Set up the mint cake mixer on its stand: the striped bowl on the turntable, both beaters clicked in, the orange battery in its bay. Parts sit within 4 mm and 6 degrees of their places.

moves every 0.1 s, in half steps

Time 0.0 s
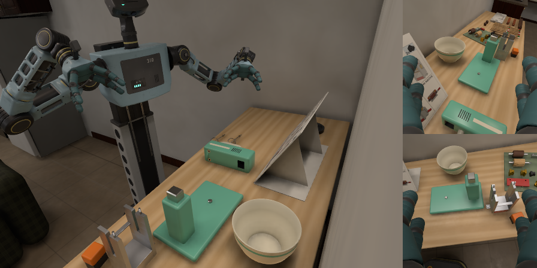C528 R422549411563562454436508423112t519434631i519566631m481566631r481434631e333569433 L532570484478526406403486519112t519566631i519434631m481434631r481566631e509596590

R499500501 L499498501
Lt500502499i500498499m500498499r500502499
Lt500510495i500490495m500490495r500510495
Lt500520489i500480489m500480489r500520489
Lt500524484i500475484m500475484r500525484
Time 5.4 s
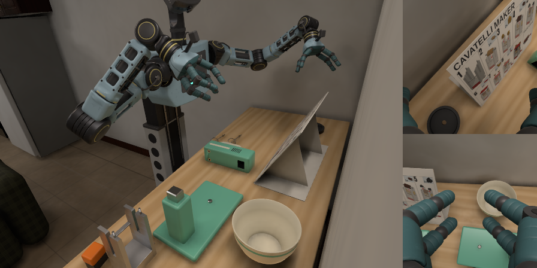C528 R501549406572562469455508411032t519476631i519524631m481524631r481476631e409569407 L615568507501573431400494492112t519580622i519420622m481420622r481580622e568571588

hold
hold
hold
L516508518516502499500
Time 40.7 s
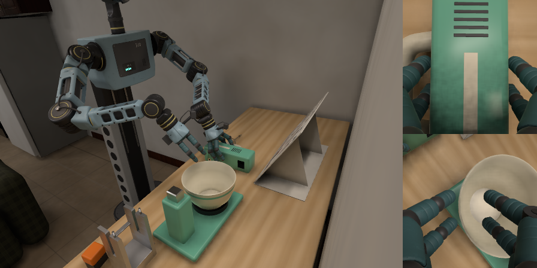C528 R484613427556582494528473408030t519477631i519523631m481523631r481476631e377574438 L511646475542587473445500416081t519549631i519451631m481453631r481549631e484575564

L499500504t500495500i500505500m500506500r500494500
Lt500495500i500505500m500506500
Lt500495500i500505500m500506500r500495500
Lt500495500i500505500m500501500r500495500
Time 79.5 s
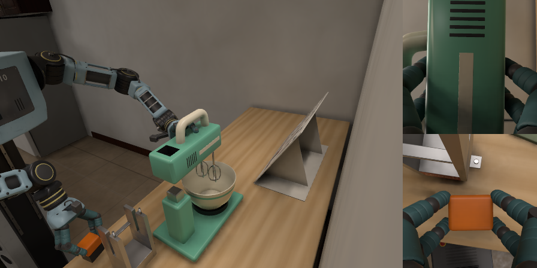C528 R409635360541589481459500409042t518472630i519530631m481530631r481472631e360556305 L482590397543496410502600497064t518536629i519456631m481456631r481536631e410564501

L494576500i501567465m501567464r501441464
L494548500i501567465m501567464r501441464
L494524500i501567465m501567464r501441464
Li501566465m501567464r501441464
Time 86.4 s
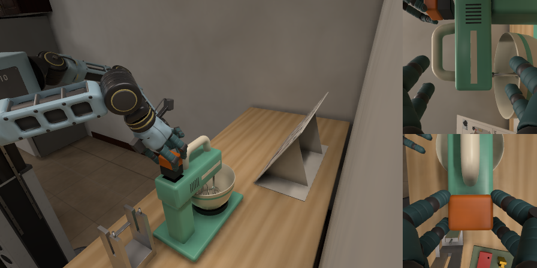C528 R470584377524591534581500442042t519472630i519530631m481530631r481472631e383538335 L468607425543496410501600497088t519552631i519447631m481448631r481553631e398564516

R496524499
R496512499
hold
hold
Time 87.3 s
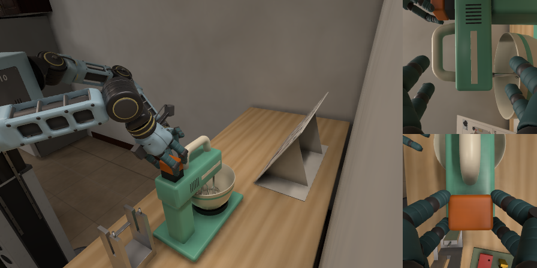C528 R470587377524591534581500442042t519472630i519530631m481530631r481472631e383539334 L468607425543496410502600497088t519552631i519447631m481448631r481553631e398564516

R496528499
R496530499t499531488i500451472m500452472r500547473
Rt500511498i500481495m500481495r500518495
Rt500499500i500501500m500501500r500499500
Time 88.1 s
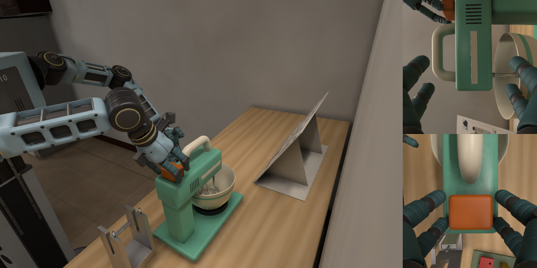C528 R470592377524591534581500442057t519464630i519537631m481537631r481464631e383542334 L468607425543496410502600497088t519552631i519447631m481448631r481553631e398564516

Rt500494501i500505500m500505500r500493500
Rr500498500
hold
hold
Rt499500500
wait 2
R496494499
R496472499
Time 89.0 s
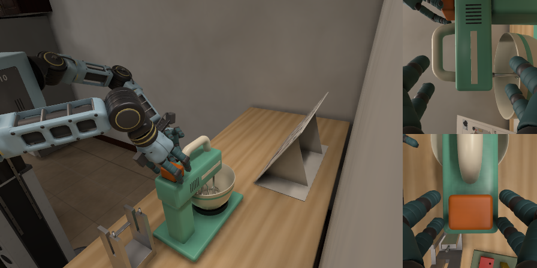C528 R470592377524591534581500442064t518460631i519540631m481541631r481460631e383542335 L468607425543496410502600497088t519552631i519447631m481448631r481553631e398564516

R496446499
R492426500
R484416501
R460416508
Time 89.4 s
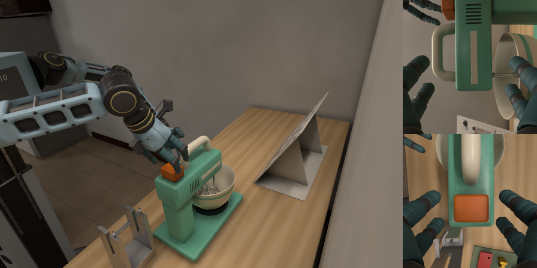C528 R469582377524591534581500442064t518460631i519540631m481541631r481460631e383537334 L468607425543496410502600497088t519552631i519447631m481448631r481553631e398564516

R436418516
R425428518
R429440517500500500500
R449462511
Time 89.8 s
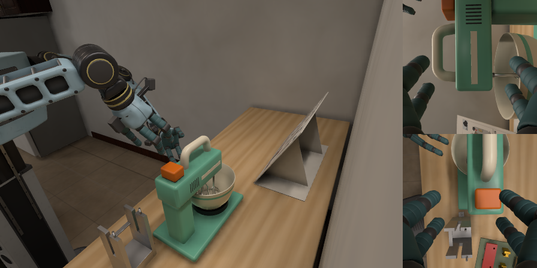C528 R460570380525591534581499442064t518460631i519540631m481541631r481460631e379532325 L468607425543496410502600497088t519552631i519447631m481448631r481553631e398564516

R472480506
hold
hold
hold
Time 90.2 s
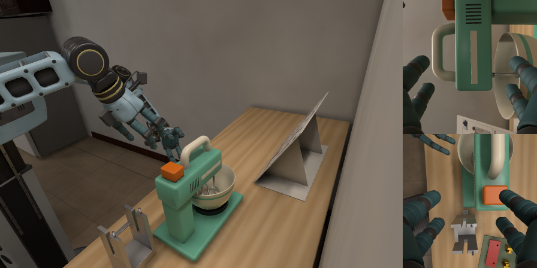C528 R457568381525591534581500442064t518460631i519540631m481541631r481460631e378531323 L469607425543496410501600497088t519552631i519447631m481448631r481553631e398564516

hold
L489492517
L479486538
L469476562
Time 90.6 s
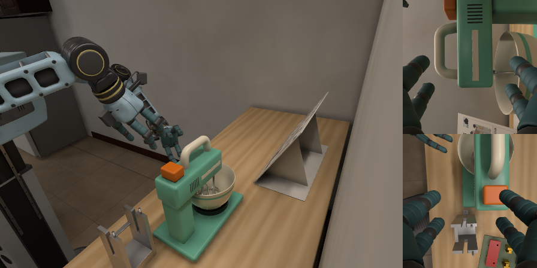C528 R457568381524591534581500442064t518460631i519540631m481541631r481460631e378531323 L467606429543497410501600497088t519552631i519447631m481448631r481553631e397563518

L460472574
L463472571
L467476558
L479484535
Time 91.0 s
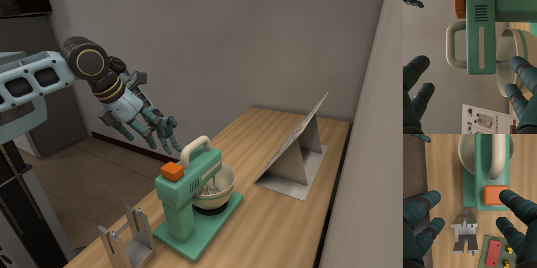C528 R456568381524591534581500442064t518460631i519540631m481541631r481460631e378531323 L461602440543497410501600497088t519552631i519447631m481448631r481553631e391555524

hold
hold
hold
hold
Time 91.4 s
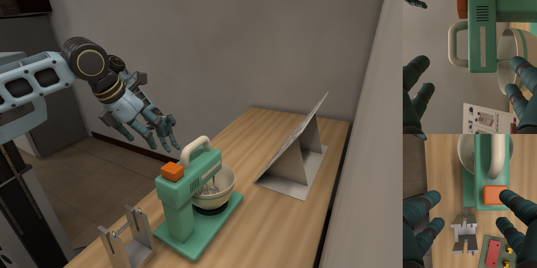C528 R457568381524591534581500442064t518460631i519540631m481541631r481460631e378531323 L461601441543497410501600497088t519552631i519447631m481448631r481553631e390554526

hold
hold
hold
hold
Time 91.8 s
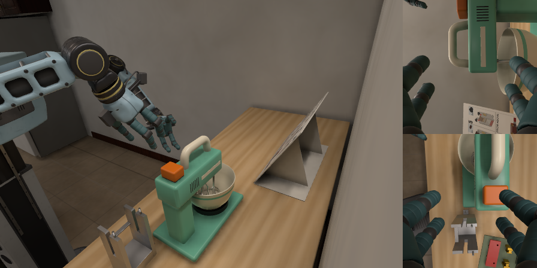C528 R457568381524591534581500442064t518460631i519540631m481541631r481460631e378531323 L461601441543496410502600497088t519552631i519447631m481448631r481553631e390554526

hold
hold
hold
hold
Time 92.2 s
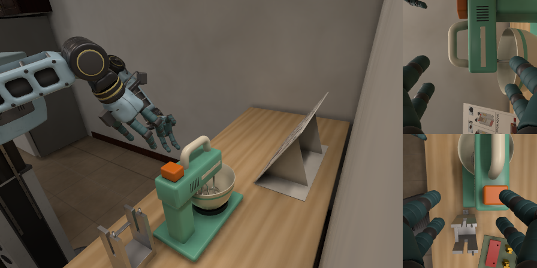C528 R457568381524591534581500442064t518460631i519540631m481541631r481460631e378531323 L461601441543496410502600497088t519552631i519447631m481448631r481553631e390554526

done
